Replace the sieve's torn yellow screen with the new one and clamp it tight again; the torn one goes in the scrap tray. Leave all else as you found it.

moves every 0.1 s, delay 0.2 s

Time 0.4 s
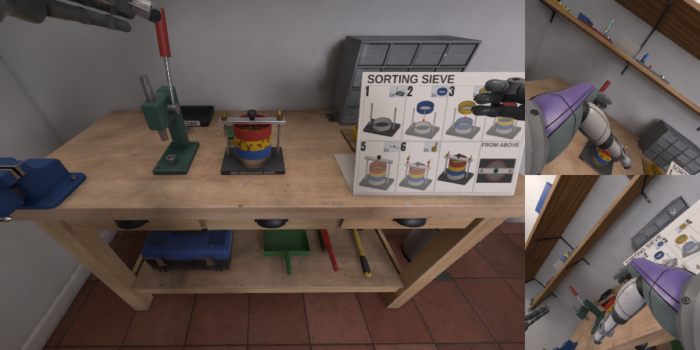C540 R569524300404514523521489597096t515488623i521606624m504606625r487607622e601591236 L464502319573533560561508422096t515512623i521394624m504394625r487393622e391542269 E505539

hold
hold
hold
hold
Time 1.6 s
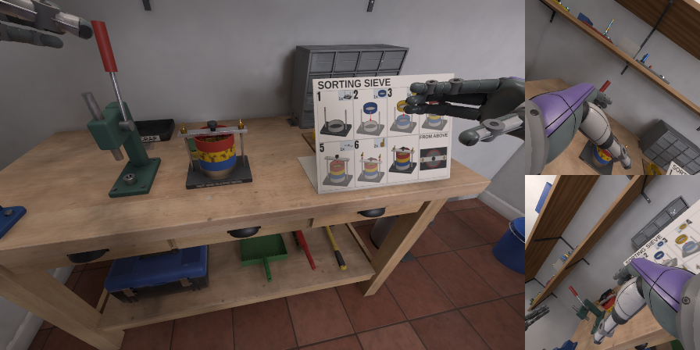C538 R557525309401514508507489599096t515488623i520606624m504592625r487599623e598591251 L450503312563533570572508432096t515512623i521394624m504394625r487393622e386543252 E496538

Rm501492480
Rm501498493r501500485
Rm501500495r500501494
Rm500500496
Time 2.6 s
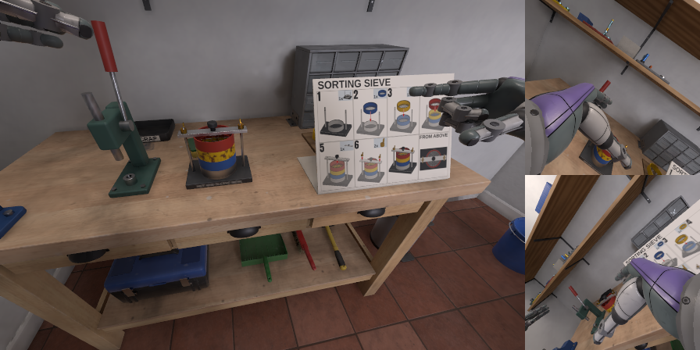C538 R557525309401514508507489599072t515488623i515605624m506543575r490540566e598591251 L450503312563533570572508432096t515512623i521394624m504394625r487393622e386543252 E496538

Li495500500m502555462r502563467
Lm502541456r503551448
Li498500500m502518469r503524456
hold
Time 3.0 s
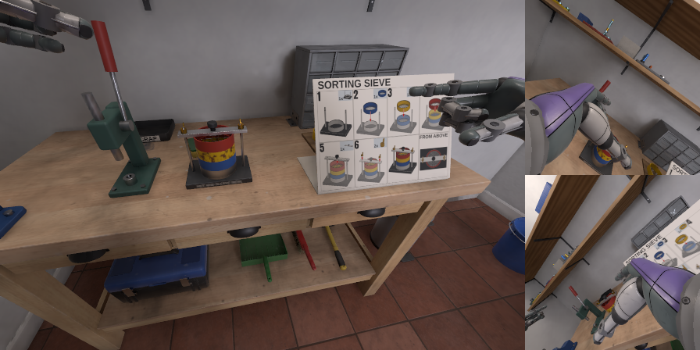C538 R557525309401514508507489599072t515488623i515605624m506543575r490540566e598591251 L450503312563533570572508432080t515512623i517394624m504439609r488437613e386543252 E496538

Lm500501494r500500492
Lm500500495r500499496
hold
hold
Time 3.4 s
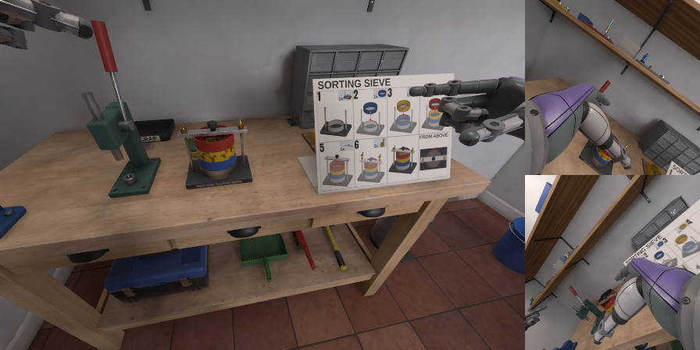C538 R557525309401514508507489599072t515488623i515605624m506543575r490540566e598591251 L450503312563533570572508432071t515512623i516395624m506457577r490461568e386543252 E496538

Lr500500499
B501500500
B508501503
B521503509
B537506515
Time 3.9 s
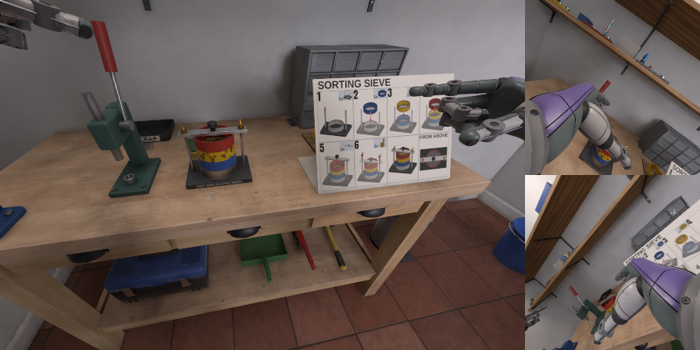C538 R557525309401514508507489599072t515488623i515605624m506543575r490540566e598591251 L450503312563533571572508432072t515512623i515395624m506457574r490460566e386543252 E496538

B550508520
B557509522
B558509523
B555508522
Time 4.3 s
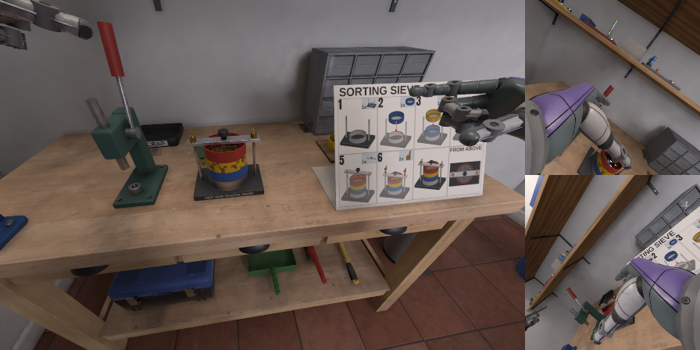C538 R557525309401514508507489599072t515488623i515605624m506543575r490540566e599591247 L450503312563533571573508432072t515512623i515395624m506457574r490460566e387543250 E496538

B548507520
B535505514
B520503508
hold
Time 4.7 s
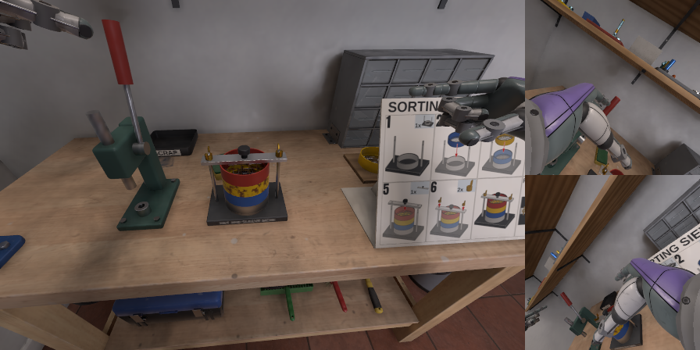C538 R557525309401514508506489599072t515488623i515605624m506543575r490540566e599591247 L450503312563533570572508432072t515512623i515394624m506457574r490460566e387543250 E496538

hold
hold
hold
hold
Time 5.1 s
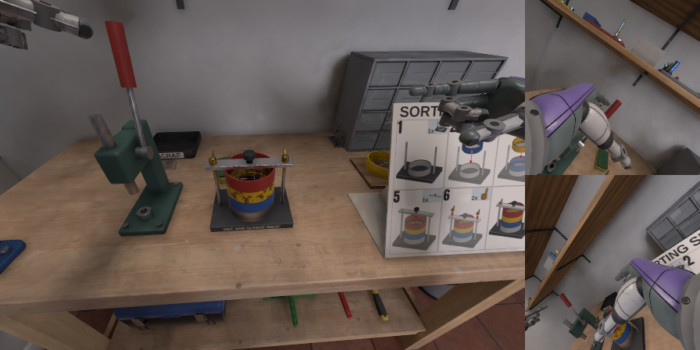C538 R557525309401514508506489599072t515488623i515605624m506543575r490540566e598591251 L450503312563533570572508432072t515512623i515394624m506457574r490460566e386543252 E496538

hold
hold
hold
hold
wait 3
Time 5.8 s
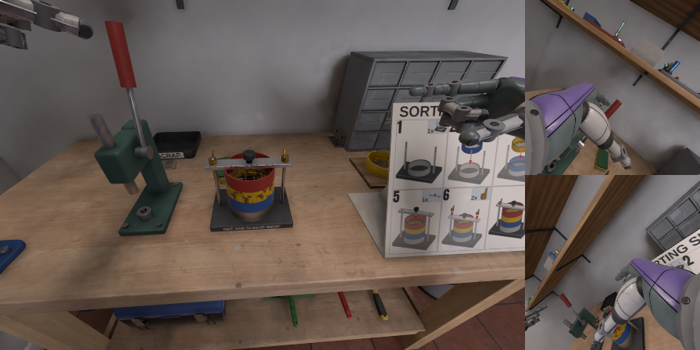C538 R557525309401514508507489599072t515488623i515605624m506543575r490540566e598591251 L450503312563533570573508432072t515512623i515394624m506457574r490460566e386543252 E496538

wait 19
R492502502496500495500t500502501i500492502 L504503500499504505500t500498501i500502501
R484503503492500490500t500507502i500487502 L509507500498509511500t500493501i500507501
R478504504488500487500t500512501i500484501 L513510501497513515500t500488501i500512501
R474505505486500484500t500513501i500488500 L515513501497516519500t500486501i500512500
R470507506484499482500i500490500 L517514503497517520500
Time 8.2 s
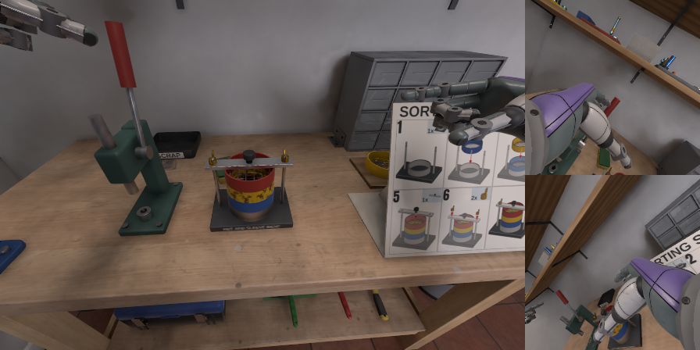C538 R554526310402521507506493600066t515490624i515598625m506543575r490540566e601588252 L452505312564538566568512427068t515510623i516398625m506457574r490460566e386543252 E496538

R467508508482500480500i500488500e520443526 L517516504496518521500i500508500
R465509509481500478500t500505499i500488500e507442538 L517518508496518521500t500497498i500512500
R467508509481500478500t500508500i500489500e489450547 L515520512496518520500t500492499i500513500
R467508510482501478500t500510500i500488500e476455550 L514524517496518520500t500489500i500511500
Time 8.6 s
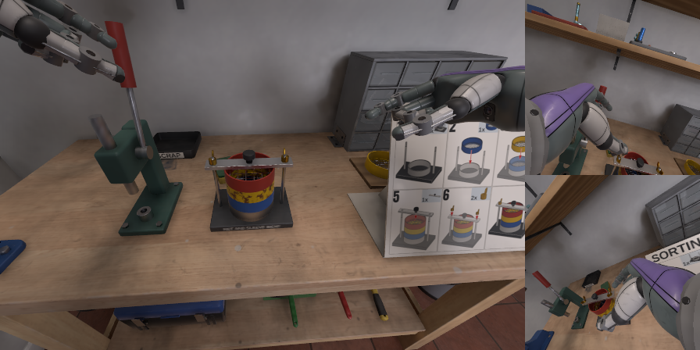C538 R543529312409542500505512599046t515503625i515584626m506543575r490540566e612568259 L458510312565557551547523415047t515496626i516410625m506457574r490460566e387543254 E496538

R466508511484503477500t500509500i500489500e470455547 L514526520497519521500t500489500i500512500
R469509514488505477500t500509500i500494500e470456538 L513527521497519521500t500490500i500512500
R473509516492507477500t500510500i500496500e469455531 L513527521496520521500t500491500i500508500
R478510519496509476500t500511500e468456525 L514528521496520521500t500490500i500505500
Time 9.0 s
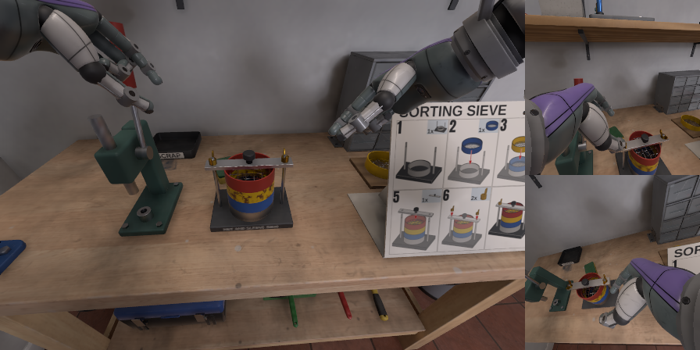C538 R528535316430569484516537592027t515513625i515567626m506543575r490540566e604549279 L465522318553580528510527404029t515486624i516427626m506457574r490460566e392544261 E496538

R480510522500510475500t500509500e466458521 L514528521497520521500t500490500i500503500
R483510524503512475500t500508498i501491497m500500499r500500499 L514528521497519521500t500494499i500509498
R485510525505513475500t500503499i500499499e464456511 L514528521497519521500t500499500i500501500e513498514
R487512524505512477500t500503499i500498499e466455506 L513527518497517518500t500499500i499500500e522496519
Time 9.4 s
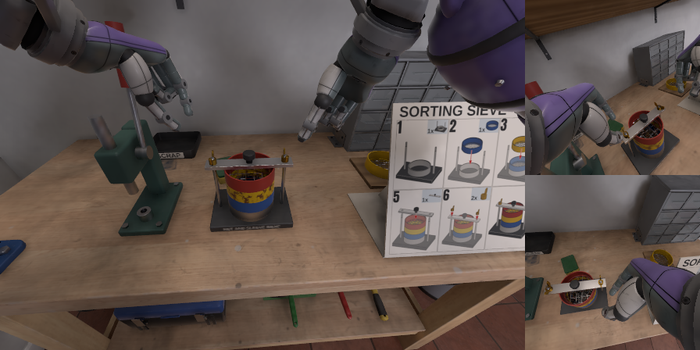C538 R519539324456589485540534585014t515525625i515564626m506543575r490540566e590530290 L470534326531595510474518405013t515474625i516435626m506457574r490460566e399543270 E496538

R489512521505510480500t501509498i501494498m500500498r500500498e466465504 L511524515498513515500t500489497i501508497m500500499r500500499
R490515517504508483500t501517495i502486495m500500497r500500497e467476504 L509522511499509511500t500499500i500499500m500500501r499500500
R493513513503506488500t501516495i502486495m500500497r500500497e474483502 L504516507500505506500t500500501m500500501
R495512508502504492500t499494502i498510503m500500502r500500502e483490501 L501509502500503503500m500500501r500500501
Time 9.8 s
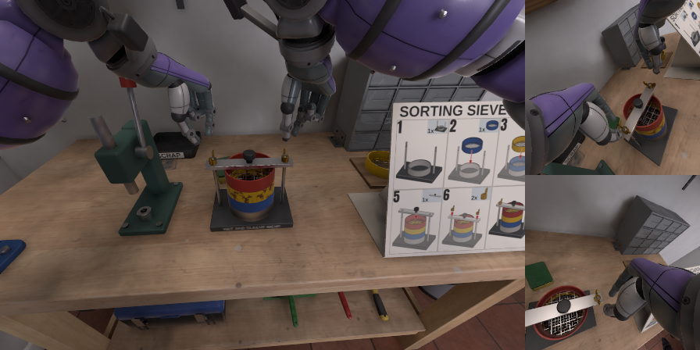C538 R515544334486599496562511578005t516531623i516558624m506543573r490540565e575514294 L474546334506600500449503414006t515469624i516440625m506457574r490460566e408542278 E496538

R497512505501502496500m500500502e489495501 L501503500i499497501
R499508502501501498500m500500502
Rm500500501
hold
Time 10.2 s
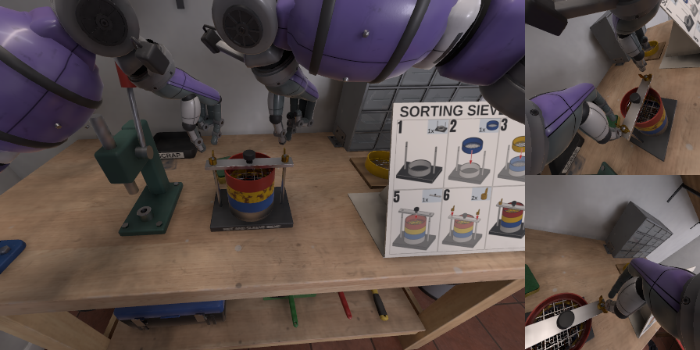C538 R513550338500600499568501574002t515534623i516559624m506543573r490540565e567509294 L475550335500600500444500417007t515470625i516438625m506457575r490460566e410543279 E496538

hold
R500504500 L500504500500502500500
R501508499e501498499 L500508499500503500500
R501512499e501493497 L500512499500503500500
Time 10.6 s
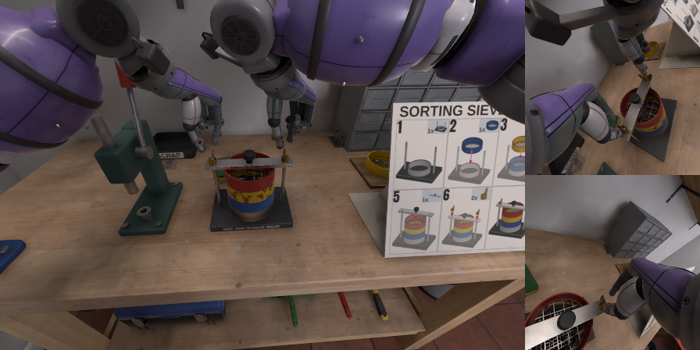C538 R513550338500600500568500573007t515531624i515563625m506543574r490540566e567509294 L475550335500600500444500417008t515470625i515437626m506457575r490460566e410543279 E496538

R501514499500501500500e501493497 L500515499499503500500
R500514500e500495498 L500514500
R500511500e500498499 L500512501
R500507500e500500500 L500507500
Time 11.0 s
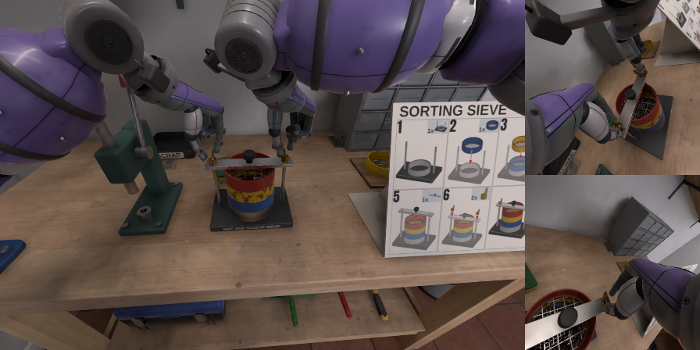C538 R513555338500600500568500573007t515531624i515563625m506543574r490540566e567507294 L475555335500600500440500420008t515470625i515437626m506457575r490460566e409545278 E496538

R500503500500498500500e502501500
R501500500500490500500e510499497
R501500500500480500500
R502500500500472500500
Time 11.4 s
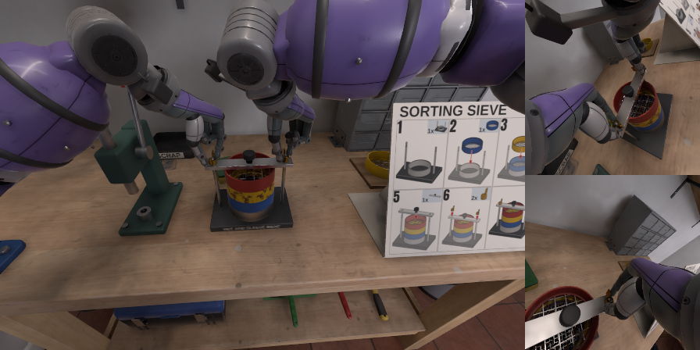C538 R513558338500600500567500575007t515531624i515563625m506543574r490540566e567507293 L475558335500600500440500420008t515470625i515437626m506457575r490460566e409547278 E496538

R502500499500468500500 L501499500500499500500
R502500499500467500500e532511492 L501500500500491500500
R501500500500466501500t498500500 L501500500500483500500
R501500500500466501500 L501500500501476500500
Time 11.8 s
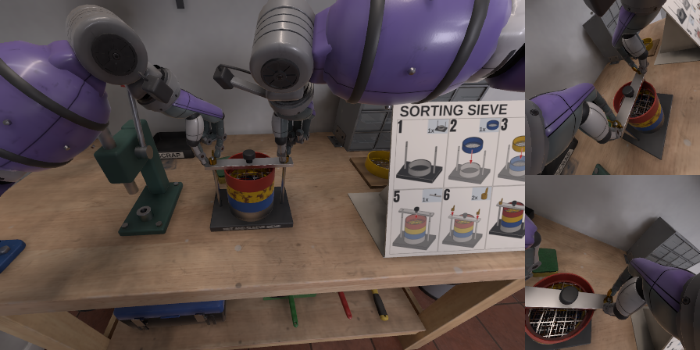C538 R514558338500600500532500595008t518530624i515563625m506543574r490540566e577507291 L475558335500600499442500419008t515470625i515437626m506457575r490460566e409547278 E496538

R499500500500465500500t492500500 L502500500500471500500
R498500500500465500500t493503499i501496499 L501500500500470500500
R498500500500466501500t494507498i502491498m500500497r500500498 L501500500500470500500t502499499
R499500500500470501500r500500497 L500500500500470501500t505498499e514487510
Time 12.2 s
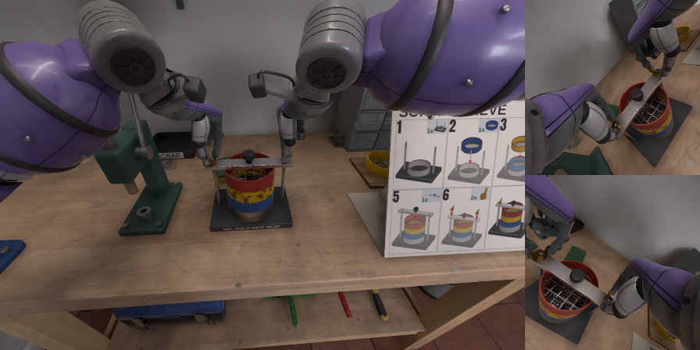C538 R514558338500600500490500599009t522531624i515565626m506543574r490540566e588513287 L476558335500600500469500405009t513470625i515437626m506457575r490460566e410546279 E496538

R499500501500474500500m500500497 L499500500500469501500t508498499i499501499e509476508
R499500500500485500500t500502500i500498500m500500497r500500497 L498500500500472500500t511498500e507471506
R500500500500494500500t500501500i499500500m500500497r500500497 L497500500500477500500t512498500e506474504
R500500500m500500497 L498499500500486500500t507499500
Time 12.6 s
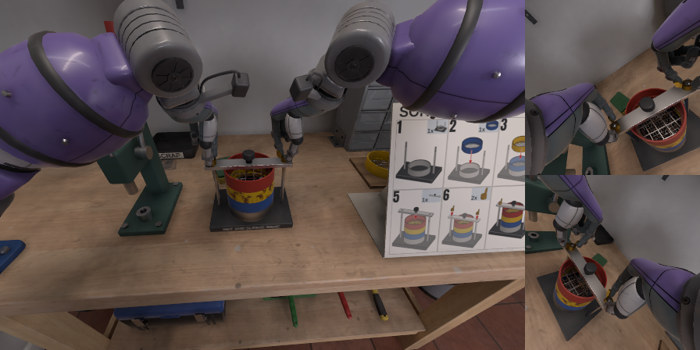C538 R513558338500600500448500586003t516534623i516560625m506544571r490540563e594518285 L476558335500600500511500401009t508471624i516437626m506457575r490460566e415541282 E496538

Rt500502500i500498500r500501499 Lt500495499i500504499m500500498r500500499
Rt500501500i500499500m500501500 Lt498494499i501506499m500500497r500500497
Rm500500501r500500501 L500500500t499495499i501504499m500500497
Ri500501500m500500502r500500502 Lm500500497r500500497
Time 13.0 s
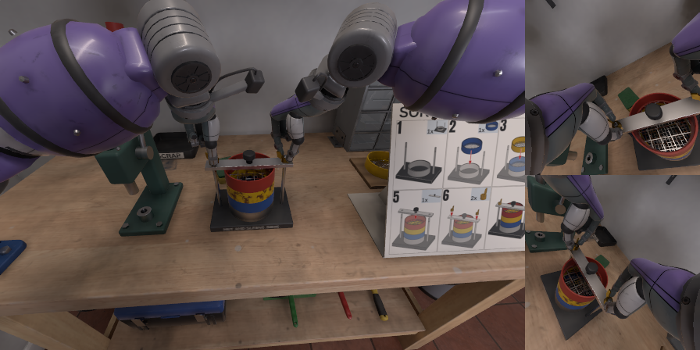C538 R513558338500600500444500583004t516533624i516560625m506544568r490541560e595518285 L475558335500600500533500406006t517469624i515439625m506457574r490460566e417534284 E496538

Rt501500500m500499503 Lt500498500m500500497r500500497
R500501500t500499500r500500502 Lm500500497
R500501499m500500502 Lt501499500r500499498
Rt499500500r500499502 Lt501498500
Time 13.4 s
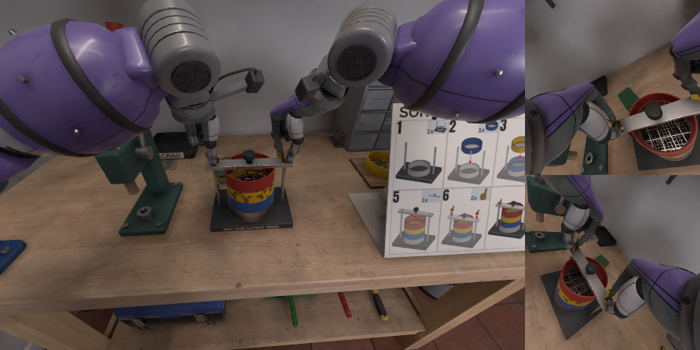C538 R513558338500600500444500583005t516533624i516561625m507543570r490541562e595518285 L475558335500600500533500406004t516467624i516440624m506456570r490460562e417534284 E496538

Rm500500501
Lt501499500i499501500
Rm500500501 Li499500501m500500501r500500501
Rt500499500i500501500 Li499500500
Rt500494500i500506500m500500501r500500501 Lt499500500i501500500m500500499r500500499
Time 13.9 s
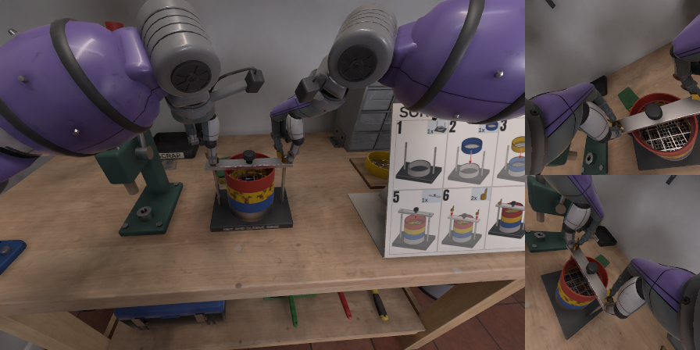C538 R513558338500600500444500583005t515532624i516562625m507543572r490540564e595518285 L475558335500600500533500406004t516467624i516440625m506456568r490459560e417534284 E496538

Rt500488500i500511500m500500502r500500502 Lt500501500i501500499m500500499r500500499
Rt500488500i500512500 Lt500502500i500498500
Ri499508500 Lt500503500i500497500
Lt500503500i500497500
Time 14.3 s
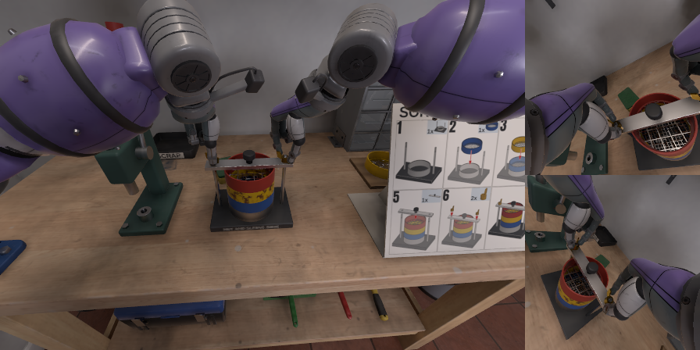C538 R513559338500600500444500583013t515527624i516567625m507543573r490540565e595518285 L475558335500600500533500406005t516468624i516439625m506456568r490459560e417534284 E496538

Lt500510500i500491500m500500502r500500503
Lt500511500i499489500m500501503r500501504
Li499491501m500501504r500501504
Lm500500504r500500503
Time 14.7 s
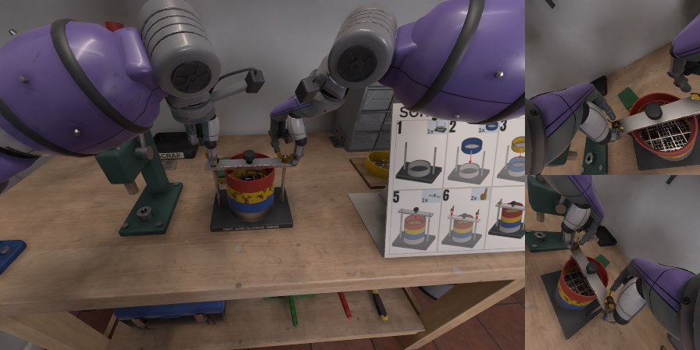C538 R514559338500600500444500583025t515519624i515575625m507543574r490540566e595518285 L475558335500600500533500406012t516472624i516435625m506456569r490459561e417534284 E496538

Li500498500r500500502
Li500499500
R499500494500499500500 L498500494500499500500e496496498
R499500482499497500500 L494500483500498500500e488490493
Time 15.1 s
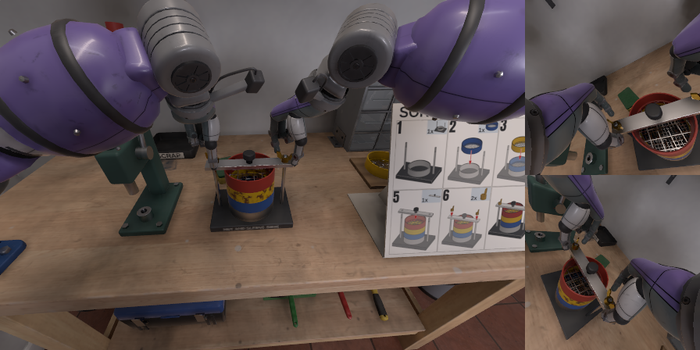C538 R514559338500600500444500583025t515519624i515575625m507543574r490540566e595518285 L475558335500600500533500406024t515481624i515426626m506457573r490460565e417534284 E496538

R503499475499496500500 L495500476500497501500e489486493
R509499476500495500500 L502499475500497501500e496483496
R517500486500495500500 L512500481499497500500e505482501
R522500498500495500500i501497500 L520500490499497500500e514482506
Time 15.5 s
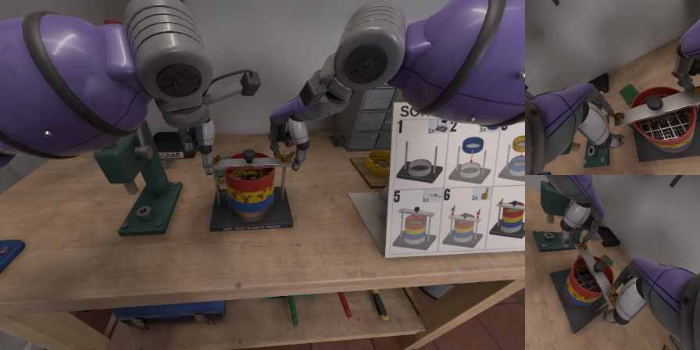C538 R514558332500600499441500581026t515519624i514577626m507543574r490540566e597518283 L474558329500600501535501406026t515481624i515424626m506457574r490460566e414531282 E496538

R520500509500496500500e508504493 L522500501499496500500i500503499e519482508
R514500519i500497499e502502499 L519499512500496500500e520484507
R502500521 L510500519500497500500i500503500e513483503
R490500519i499500500 L499500521500497500500e505485499
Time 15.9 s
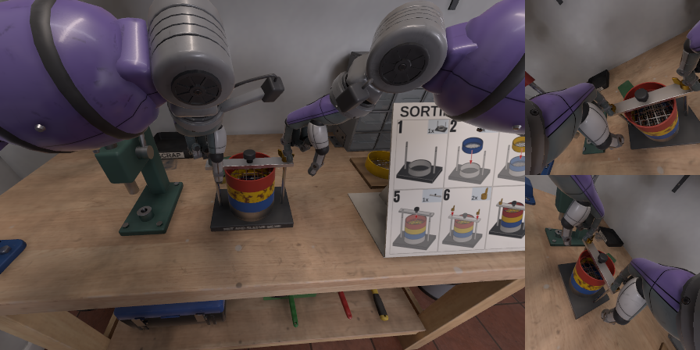C538 R521558330500600500435500576025t515519624i516575626m507543574r490540566e604520278 L480558325500600500540500408026t515481624i515424625m506457574r490460566e418523283 E496538

R481501510i499503500 L488501517500497500500e497490496
R478501498i499504501 L481500509500497499500i500498500e488496493
R483500487 L480499498500497499500
R493499480500500500500 L485499486500497500500i500497500
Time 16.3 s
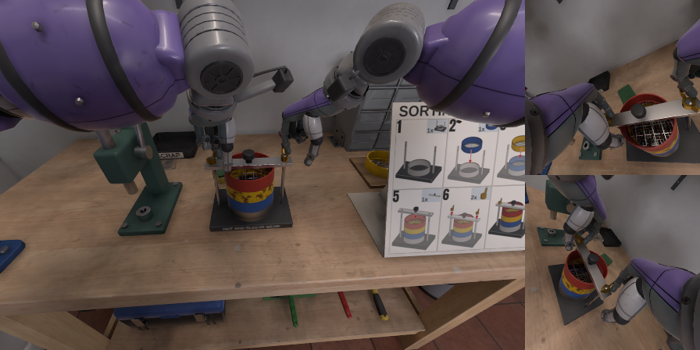C538 R518558336500600500435500576024t515519624i515572625m507543574r490540566e599519282 L481558332499600500544500410024t515481624i515428625m506457574r490460566e421517284 E496538

R504499480i500501500 L494500480500496500500e493490493
R514499485i500499500 L505500480500496500500i500499500e503482496
R520499495 L515500486500497500500e512480500
R521500507i500496500 L522500495500497501500e521485506
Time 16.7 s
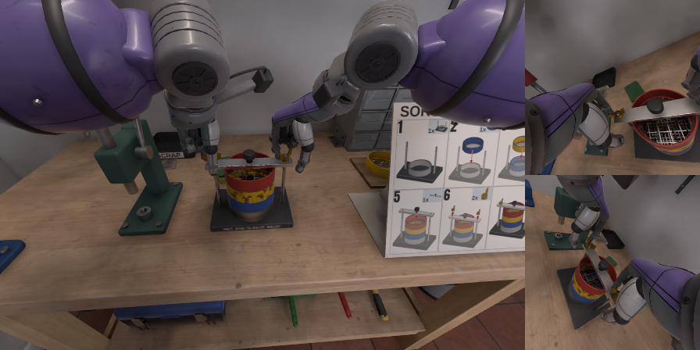C538 R515558331500600500435500576027t515519624i514577626m507543574r490540566e600519281 L475558329500600500548500412026t515481624i515424625m506457574r490460566e416516280 E496538

R515501517 L521500506500496500500i500503500e525492509
R504500522 L516499517500497500500
R491500520 L505500521499497500500
R482501513 L494500521500497500500i501501500
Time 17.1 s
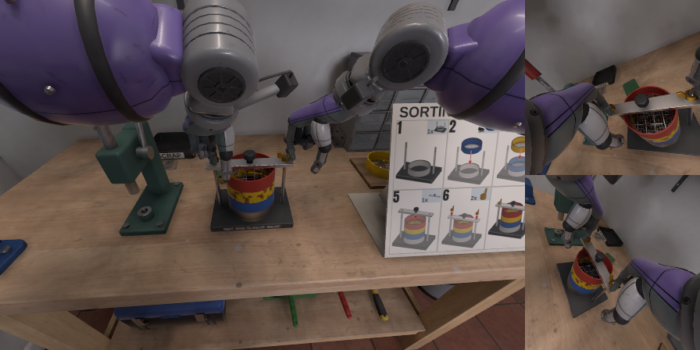C538 R522558332500600500435500576025t515519624i515574626m507543574r490540566e604520278 L482558326500600500554500416026t515481624i514423625m506457574r490460566e423510282 E496538

R479501500 L484501514500497500500
R482500488i500502499 L479501503500497500500
R490499480 L481500492
R502499478 L488499483
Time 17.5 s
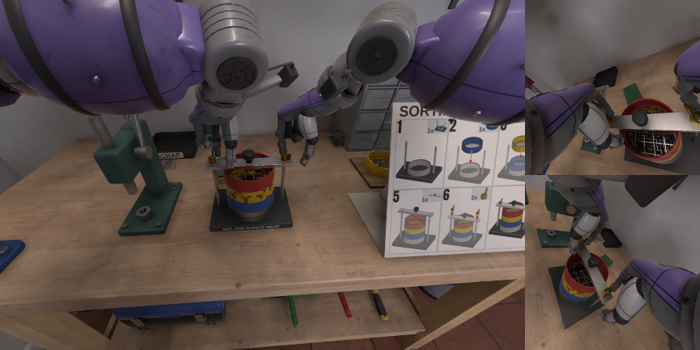C538 R517558337500600499435500576025t515519624i515573626m507543574r490540566e598519283 L482558333500600500557500418025t515481624i515427625m506457574r490460566e425511283 E496538

R513500484i501500500e515498487 L499499479500499500500i500498500e494492494
R521500494i501498500 L510499481e506485497
R521500505 L518499489e514485501
R516500516i500496500 L522500500i500502500e519493506
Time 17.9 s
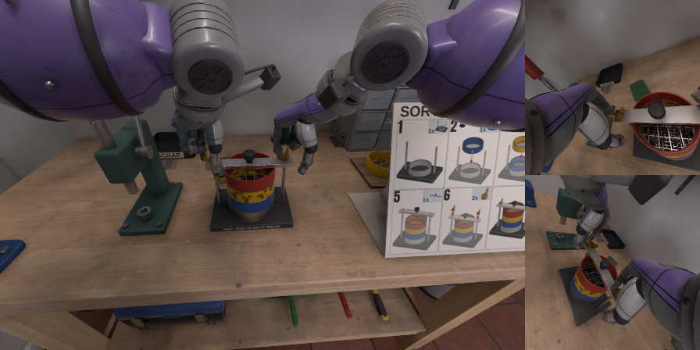C538 R517558329500600500435500576027t515519624i515578625m507543574r490540566e601519280 L476558328500600500559500419026t515481624i515424625m506457574r490460566e420510280 E496538

R505500522 L518500511e518498507
R492501521i499499500 L510501519i500503500e514501506
R484501514 L499500521
R479501502i499503501 L488501518i500501501
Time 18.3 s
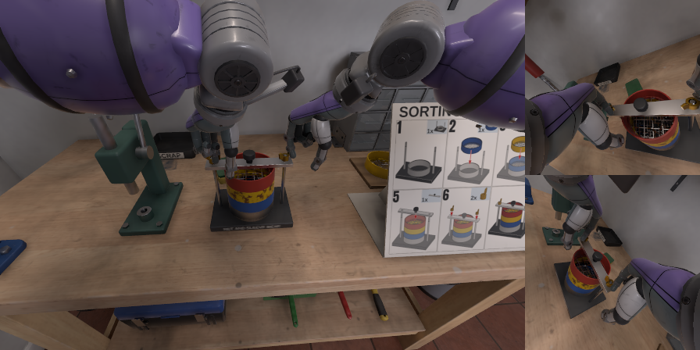C538 R522557333500600500435500576024t515519624i517573625m507543574r490540566e603520279 L483558327499600500559500420026t515481624i515423625m506457574r490460566e427506282 E496538

R481500490i499504501 L480501509
R489499480 L479500497
R501499479 L484499487i500498500
R513499483 L493499480
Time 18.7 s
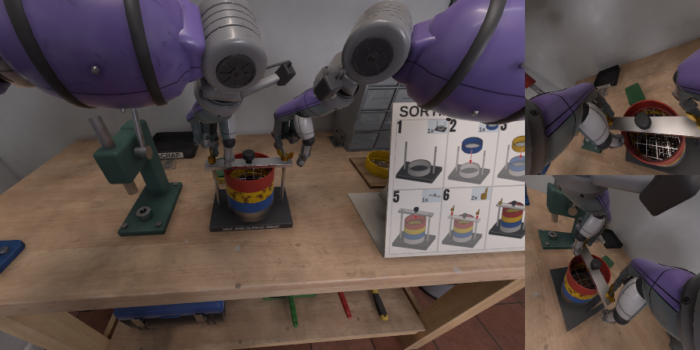C538 R516558336500600499435500576025t515519624i515574625m507543574r490540566e597518283 L481557333499600499559500420024t515481624i515427626m506457574r490460566e426507282 E496538

R520500493i501498500 L505500480
R521500504 L515500485500500500500
R517500515i500496499 L520500494e516494505
R506500522 L520500506i500502499
